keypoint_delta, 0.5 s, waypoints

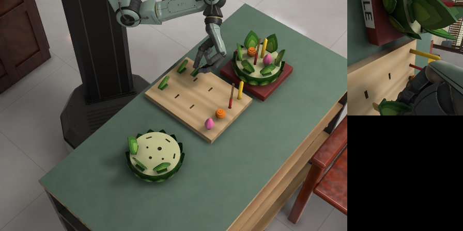R 88 1368 1199, -65 55 -53, 74 29 -61, 3, tips 19 42 148, 32 63 151, 9 65 149, -14 50 69. Base. Camera 1480, -1 81 58, 100 1 0

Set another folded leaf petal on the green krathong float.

R455485458550511456550509472t504519494i497489496m499492496r500502499 B500500500
